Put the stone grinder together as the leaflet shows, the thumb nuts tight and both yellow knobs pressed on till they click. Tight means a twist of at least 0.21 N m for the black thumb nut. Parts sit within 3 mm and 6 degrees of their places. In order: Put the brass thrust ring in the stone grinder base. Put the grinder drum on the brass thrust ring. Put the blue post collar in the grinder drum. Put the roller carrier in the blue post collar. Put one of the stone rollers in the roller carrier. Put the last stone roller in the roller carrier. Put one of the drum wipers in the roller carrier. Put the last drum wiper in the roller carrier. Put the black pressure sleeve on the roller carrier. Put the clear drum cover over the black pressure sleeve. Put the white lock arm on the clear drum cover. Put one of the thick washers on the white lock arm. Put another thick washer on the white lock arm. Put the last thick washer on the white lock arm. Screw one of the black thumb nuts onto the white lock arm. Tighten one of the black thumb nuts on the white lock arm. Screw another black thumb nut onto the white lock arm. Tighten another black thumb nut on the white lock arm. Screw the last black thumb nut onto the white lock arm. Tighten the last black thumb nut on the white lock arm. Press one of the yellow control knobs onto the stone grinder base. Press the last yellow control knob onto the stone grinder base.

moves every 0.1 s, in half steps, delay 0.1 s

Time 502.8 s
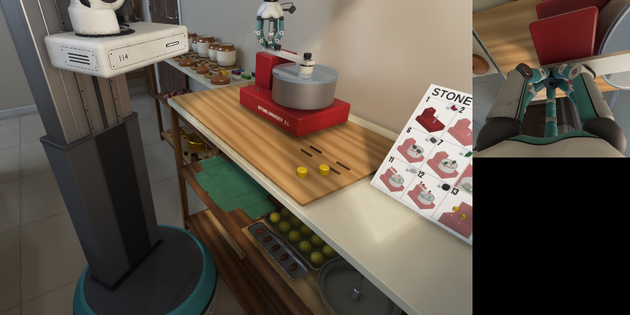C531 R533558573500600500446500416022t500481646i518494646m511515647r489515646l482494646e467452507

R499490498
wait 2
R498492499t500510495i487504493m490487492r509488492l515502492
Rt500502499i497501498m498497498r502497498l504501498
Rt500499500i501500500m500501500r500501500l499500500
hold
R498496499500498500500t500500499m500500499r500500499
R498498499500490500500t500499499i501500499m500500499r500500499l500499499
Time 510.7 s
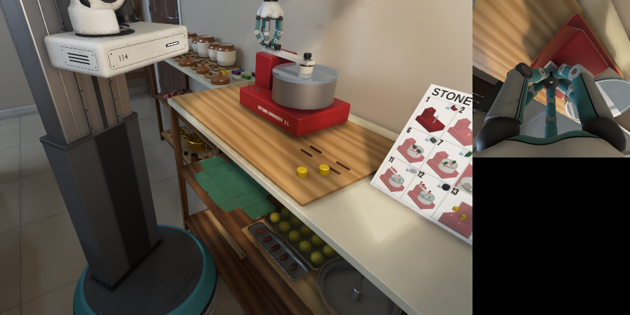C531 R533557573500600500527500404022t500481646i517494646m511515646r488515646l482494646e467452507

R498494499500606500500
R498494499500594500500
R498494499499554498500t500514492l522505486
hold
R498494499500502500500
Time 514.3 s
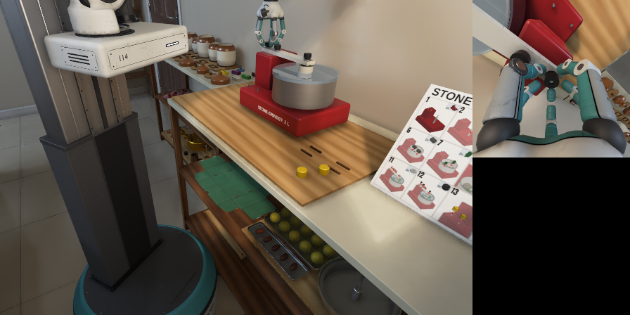C531 R533557573500600500461500592039t500473646i526492646m516522646r484522646l474492646e467452507

R498496499500394500500
R498496499500394500500
R498498499500394500500
R498498499500394500500
R499498498500394500500
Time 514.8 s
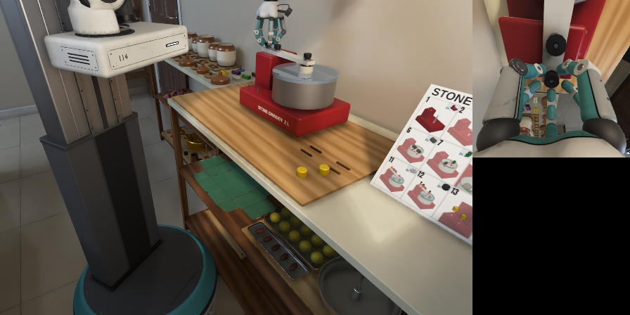C531 R533557573500600500402500518039t500473646i526492646m516522646r484522646l474492646e467452507

R499498498500394500500
R497498497500420500500
R497498497502464499500
R498498499502492499500
hold
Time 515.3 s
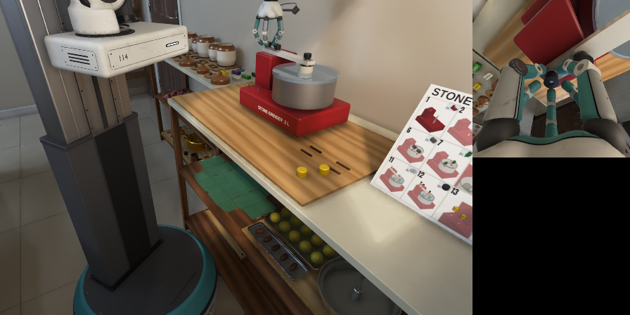C531 R533557573500600500416500446039t500473646i526492646m516522646r484522646l474492646e467452507

hold
hold
hold
R497502497
hold
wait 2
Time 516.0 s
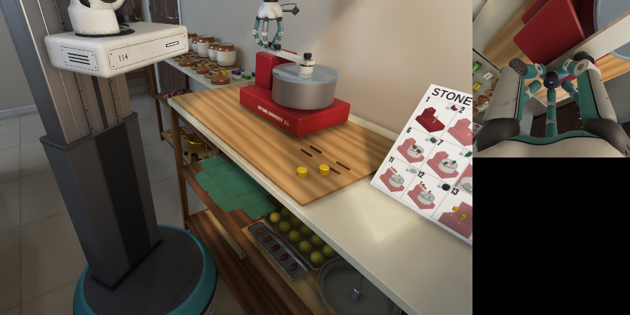C531 R533558573500600500416500446039t500473646i526492646m516522646r484522646l474492646e467452507

Rt500501500i499500500m499499500r500499500l501500500
Rt500505500i496501500m497496500r503496500l505501500
Rt500508500i492502500m495493500r505494500l508502500
Rt500510500i490503500m494492500r506492500l510503500
Rt500502499i496501498m497496498r502497498l504502498
Rt500507496i490503494m493491493r506491494l510504494
Rt500513492i483505489m489484488r511485489l517506489
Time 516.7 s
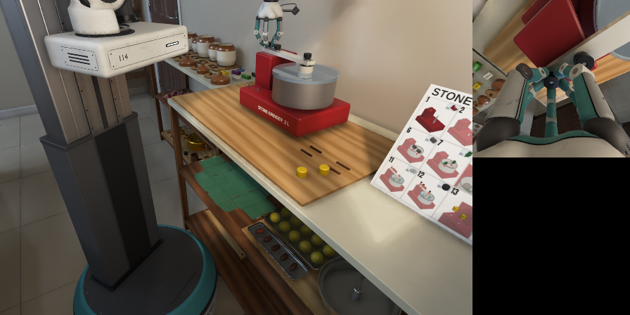C531 R533558573500600500416500446025t500480647i519494647m512516647r488517647l481494647e467452507

Rt500514492i482506489m488483488r512484489l519506489
R499496498500510500500
R499494498500548500500
R499494498500586500500
R499496498500604500500
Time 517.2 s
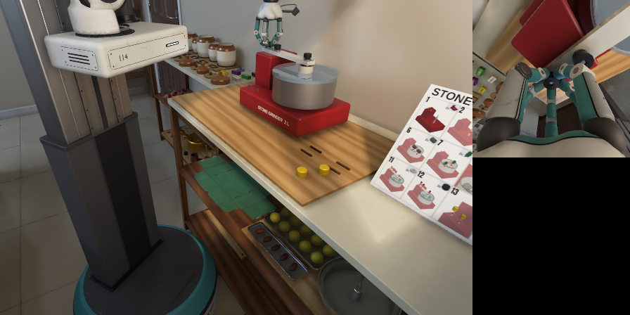C531 R533558573500600500409500459022t500481645i518494645m512515645r489516645l482494645e467452507

R498494499500606500500
R498494499500606500500
R498496499500606500500
R498494499500608500500
R498494499500608500500m486485488r510484490l517504490
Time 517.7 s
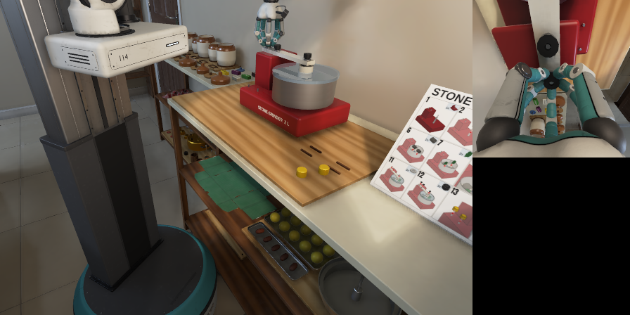C531 R533558573500600500415500553022t500481645i518494645m512515645r490516645l482495645e467452507

R498494499500606500500
R498494499500606500500i484509490m483487488r507483490l518500490
R498494499500608500500
R498494499500608500500i485512490m481489488r505482489l519497489
R498494499500608500500i486513490m480490488l520495489
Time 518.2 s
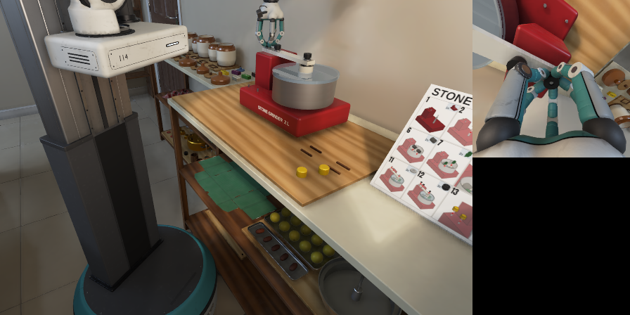C531 R533558573500600500498500600022t500481645i516490645m515512645r492517645l482498645e467452507

R498494499500608500500i487515490m479491488r502481490l520493489
R498494499500608500500t500514492i488517490r501480490l521491489
R498494499500610500500i489519491m479491488r498479491l520494490
R499496498500610500500i490519491m479492489r496477491l522494489
R501496496500610500500m479494489r495476490l524495487
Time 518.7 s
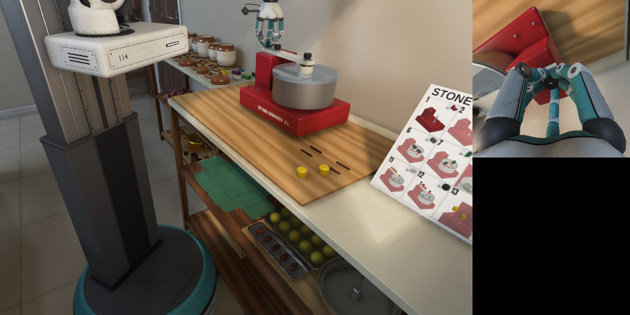C531 R532558573500600500582500557021t500481645i515492644m514511645r496519644l480495645e467452507

R502496493500596500500i491509494m480496491r494474489l525504486
R501496489500558500500t501513493i494501497m485494492l517516489
Rt501511493i488498493m488495493l510522490
Rt501511493m489495493l509523491
Rt501510494i491500495m488494493l507524492
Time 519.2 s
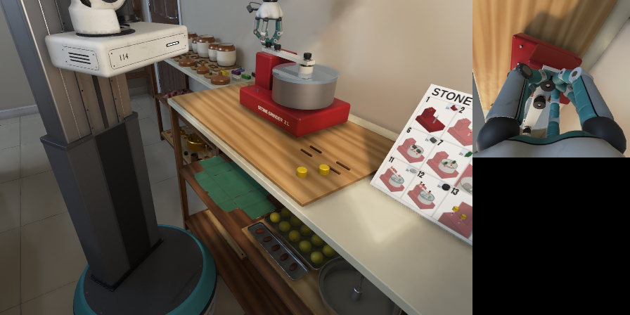C531 R532558575500600500600500497017t500484644i512500641m509511643r497519644l490483642e466452508

Rt500506497i493500496m494492494r504488494l508509495
R501498483t500501500i499501500m499498499r501497499l502502499
Rt500499500i501501500m500501500r499500500l501500500
Rl499500500
R503500487498498501500t500500499i499501499m498501499r497500500l498501500
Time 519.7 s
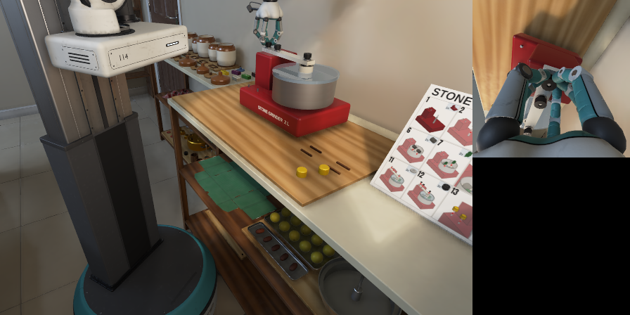C531 R532558574500600501600500496021t500483645i514498643m512511644r499521644l490482643e466452507

R501502489t500500499i498501498r497500500l498501500
R500502492498484501500t500498499i500500498m499502498r496502500l497500500
R500502492500446500500t500495500i505497500m501507500r492504501l493504502
R500502492500410500500t500493501i508495502m503509501r490502502l492503502
R498502494500394500500t500495502i509493503r492500502l491507503
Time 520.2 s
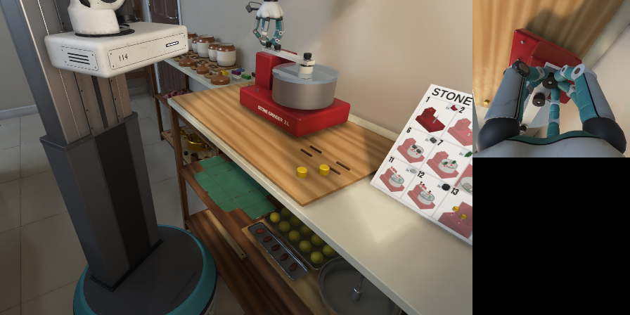C531 R533558573500600500599500513028t500478644i519498643m512516644r493523644l485482644e467452507

R497500497500392500500i508493503m503503502r495499501l493506502
R498500499499394498500t500499501i503497502r497499501l495505501
R498498499499394498500i500500501
R498498499500394500500l498502500
R498498499500394500500
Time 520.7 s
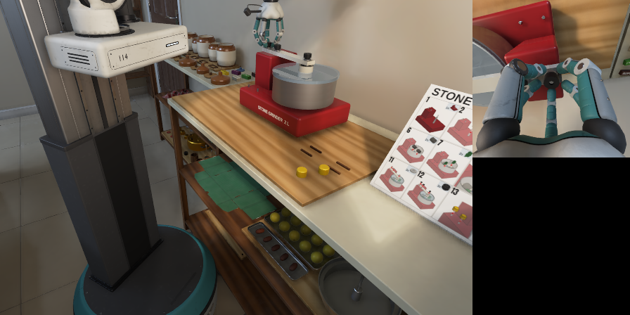C531 R533558573500600500544500590039t500473646i527490647m516522646r484523647l475490646e467452507

R498498499500394500500
R498498499500394500500
R497498497500394500500
R497498497500394500500
R498498499500394500500
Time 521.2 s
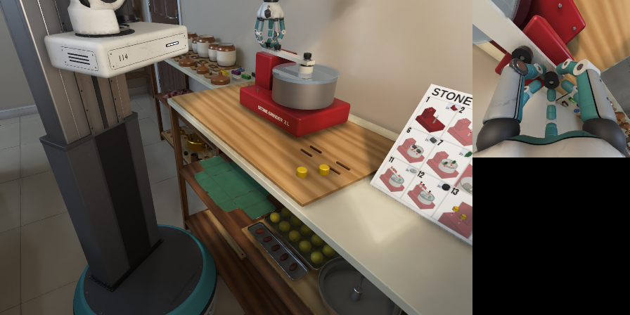C531 R533558573500600500449500586039t500473647i526491647m516522647r484523647l474492646e467452507

R499498498500394500500
R499498498500416500500
R498498499499458498500
hold
hold
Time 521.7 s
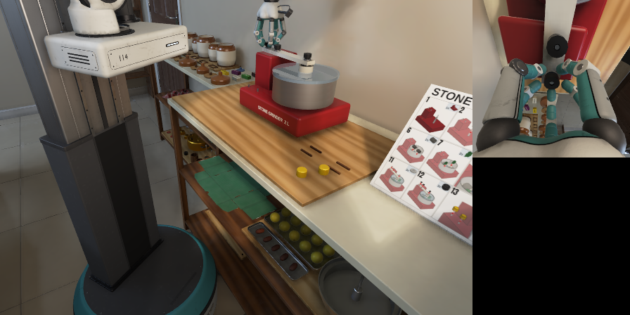C531 R533558573500600500403500525039t500473647i526491647m516522647r484523647l474492646e467452507

hold
Rt500503500i497501500m498498500r502496500l502501500
Rt500507500i493502500m496495500r504494500l506502500
Rt500510500i491503500m494492500r506492500l509503500
Rt500505500i495502500m497496500r504495499l504501500
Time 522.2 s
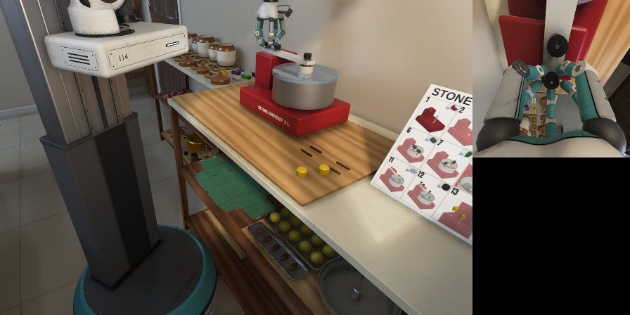C531 R533558573500600500403500525030t500478647i523492647m514519647r486519647l477493646e467452507

Rt500503500i495502500m497496500r503495499l505501500
Rt500504498i495502497m497496497r503495497l504501498
Rt500510495i487504493m492488493r508489493l512504494
Rt500516491i480507487m487482487r513482487l520507488
R499498498502524499500t500517490i478507486m486481486r514481486l521507486
R499496498502566499500l521506487
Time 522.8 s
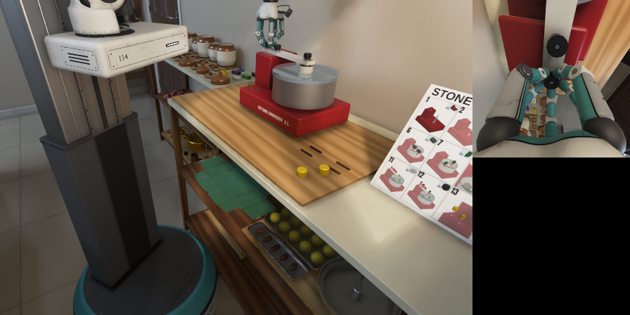C531 R533558573500600500404500527022t500481646i518494646m511516646r489515646l482495646e467452507

R498496499500596500500t500516491i479508487
R497496497500606500500i480511487m484483486r509479486l520503488
R497496497500608500500i482515487m480486486r505477487l520498489
R498496499500608500500i485518488m478490488r502474487l522493489
R498494501500596500500i487521489m476493489r500473487l523487489
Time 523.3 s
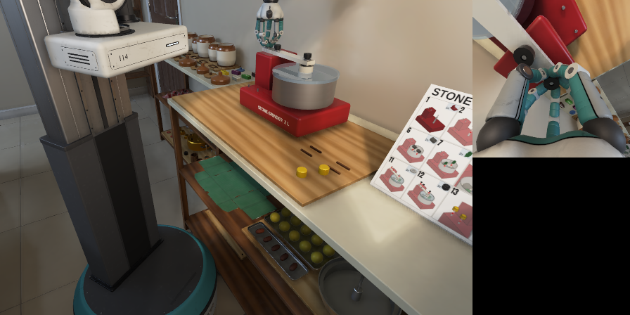C531 R533558573500600500460500592022t500482646i513487645m518508645r497519645l482504644e467452507

R500494500502556499500i489522490m475497490r498472487l524482489
R502494499502520499500i492525490m474501491r496471487l525479488
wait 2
Rt500511494i491513493m485497493r502481491l519490492
Rt500503499i498504499m496500499r499495499l504497499
Rt500499500i501500500m500501500r499500500l499500500
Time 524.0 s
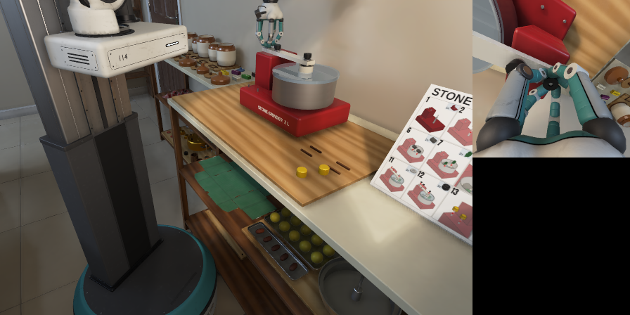C531 R532558573500600500492500600021t500482646i511486644m517505644r498519645l481506644e467452507

R500494500r498500500
Rt500500499m499502500r498500500l499498500
Rt500500499i500501499r498500500l499498500
Rt500497499i503500499m500504500r497502500l496498500
Rt500494499i509501500m500512500r491505500l493493501
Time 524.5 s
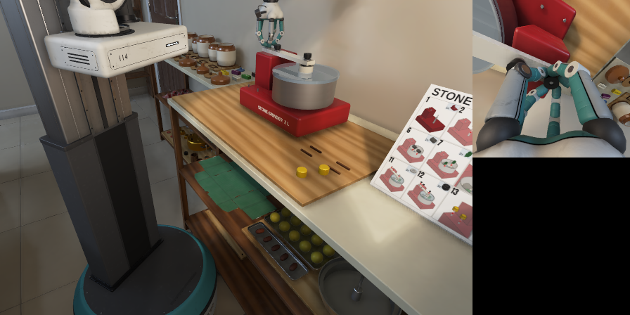C531 R533558573500600500494500600026t500479646i514484645m520506644r497521645l479506644e467452507

Rt500493500i514503501m502516501r488504501l494490502
Ri513506502m499514502r490502501l496489502
Rt500497501i507504502m498508502r494500501l498492501
Ri502503501m497503501r497499501
hold
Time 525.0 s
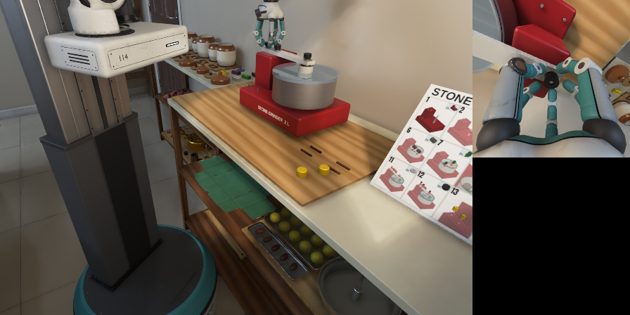C531 R533558573500600500494500600042t500471646i528490646m518523646r485524646l473493646e467452507

Rl500499500
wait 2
R495476495
R487456491500502500500
R472444481502508499500
R454446471502512499500
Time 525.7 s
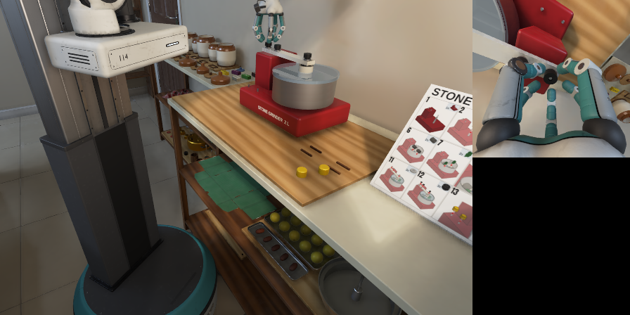C531 R531552572500600500495500600042t500471647i528491646m517523646r484524647l473492646e465449506

R450454469502512499500
R453468467500512500500
R467484464501512502500
R480498458501514502500
R489510441502516501500
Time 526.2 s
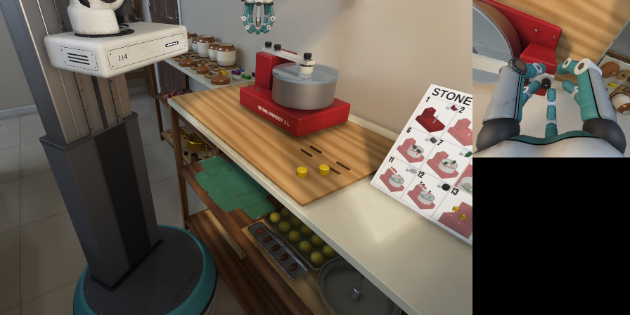C531 R521544563500600502507498600042t500471647i528491646m517523646r484524647l473492646e456436497

R496516426502518499500
R502524412502522499500
R506530405502524499500
R511536399504524499500
R512538397504524499500
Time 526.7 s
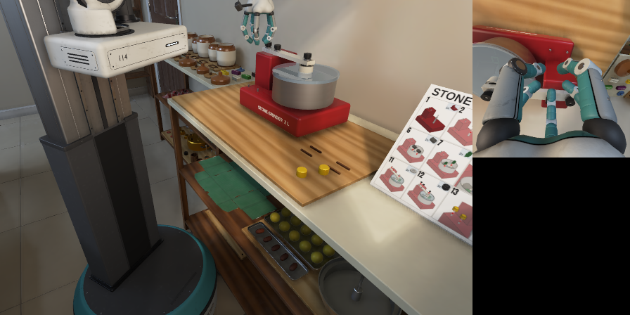C531 R521551542501600504526495596042t500471647i528491646m517523646r484524647l473492646e454430488

R514540396502524499500
R516542396501524498500
R517542398501524498500
R517540400501524498500
R519542399501524498500
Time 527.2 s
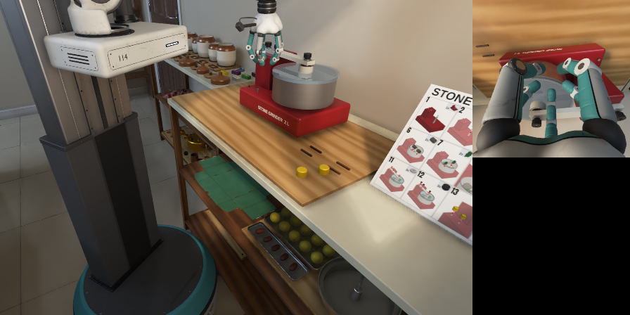C531 R526562514504600507547492588042t500471647i528491646m517523646r484524647l473492646e457429478

R519542399501524498500
R519544399501524498500
R520544401501524498500
R520544401501524498500
R520542401501524498500
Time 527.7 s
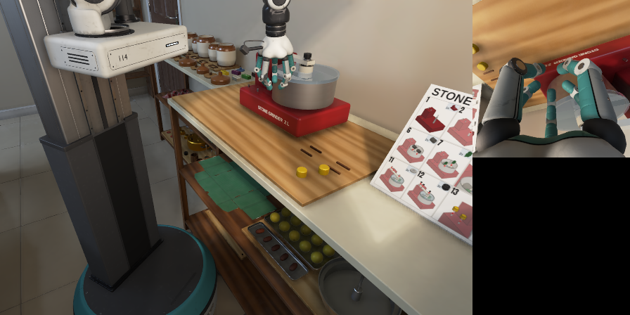C531 R533574487507599508566490575042t500471647i528491646m517523646r484524647l473492646e465432469

R522544400501522496500
R522544400501522496500
R520544401501524498500
R520544401501524498500
R522544402501522496500
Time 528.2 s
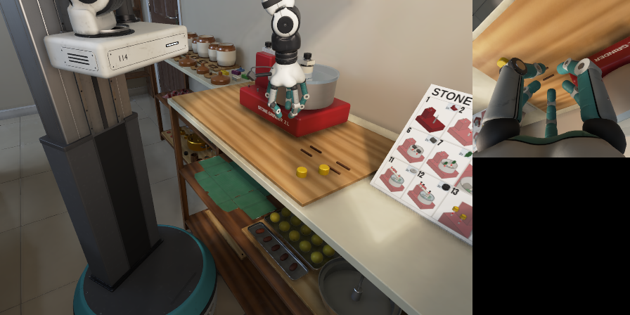C531 R539587460510599508580487559042t500471647i528491646m517523646r484524647l473492646e476439457

R522544402501522496500
R520544403501524496500
R521542407499522496500
R519536420499518496500
R515528434499516498500
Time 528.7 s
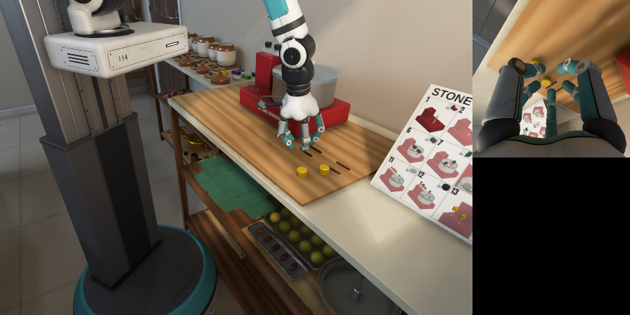C531 R547599435515599507590484541042t500471647i528491646m517523646r484524647l473492646e484449443

R507520452499512498500
R504512470499508498500
R500504485
R499500496
hold
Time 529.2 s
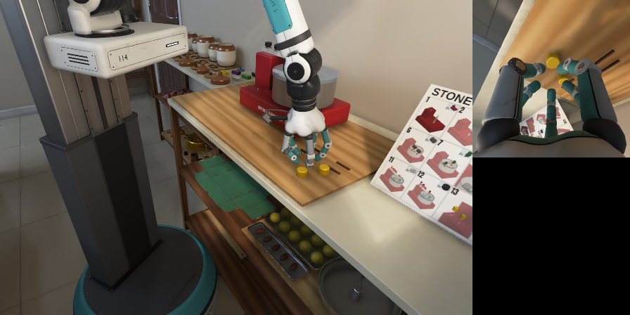C531 R549604426516598506592483534042t500471647i528491646m517523646r484524647l473492646e487455436

hold
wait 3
R494516508
R492536515
R493546512
R495544505
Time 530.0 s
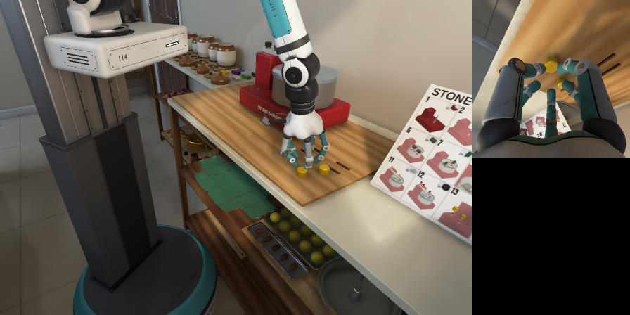C531 R548607427516599506592483534042t500471647i528491646m517523646r484524647l473492646e489457437

R496534501
R498522499
R498510499
hold
hold
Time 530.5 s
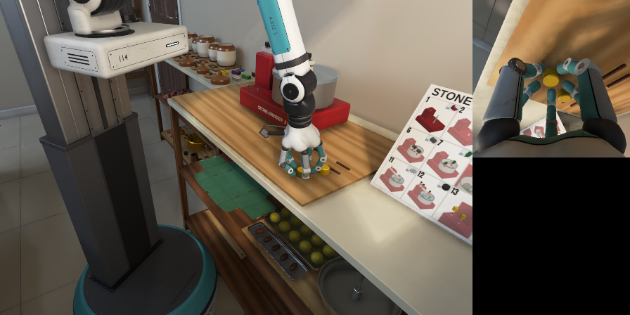C531 R548616428516598506592483534042t500471647i528491646m517523646r484524647l473492646e492464436

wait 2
Rt500504500i498501501m498498501r502496500l502500501
Rt500507500i494502501m496495501r504493500l506501501
Rt500510500i491503500m494492500l509502500
Rt500505500i494502500m496495500r504495500l506502500
Rt500505499i494502499m496494499r504495499l506502499
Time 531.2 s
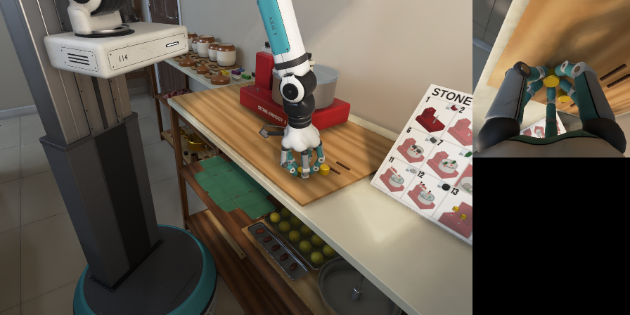C531 R548616428516598506592483534028t500479647i522493647m513518647r487518647l479493647e492464436

Rt500505497i494502497m496494496r505494496l506502497
Rt500513493i483506490m489485489r511485489l516505490
Rt500519489i475508483m484478483r516478483l524508484
Rt500515492i480507488m487483488r513483488l518506489
hold
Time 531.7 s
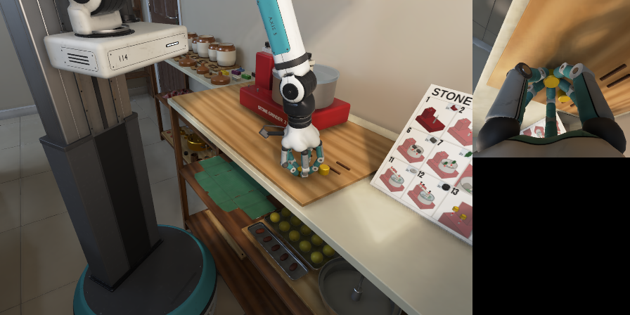C531 R548616428516598506592483534024t500480646i519494646m512516646r488515646l482494646e492464436

hold
R495484505500498500500i480506488
R492470517
R483462542500496500500
R473464568502494499500
R468462586502492499500
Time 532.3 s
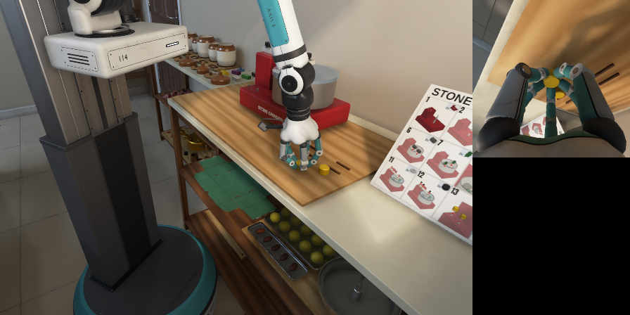C531 R546611433516599506592483536024t500480646i519494646m512516646r488516646l482494646e490459439

R464460595500492500500
R464460600500492500500
R462462600501492502500t500515492r513484488
R462464600501492502500t500516491i479506487m486482487r514483487l519506489
R462464600502492499500t500515492i480505488m487483488r514484488l517506490
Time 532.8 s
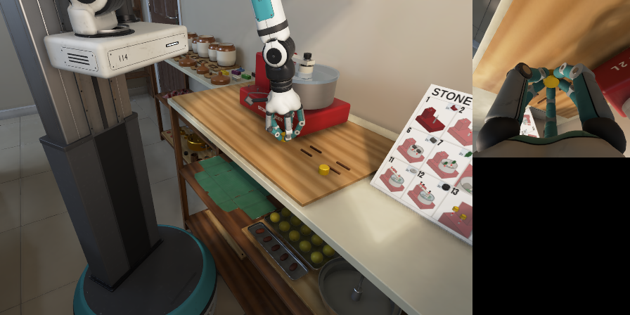C531 R537601458516599507589483542024t500480646i519494646m512516646r488516646l482494646e484447455

R464464600502492499500t500517490i478506486m485481486r515482486l520507488
R464464600500492500500t500519489i475507484m484479484r517480484l522507486
R462464600500492500500t500521487i473508481m482477481r518478481l525508483
R462464600502492501500
R464466600502492501500r518478482
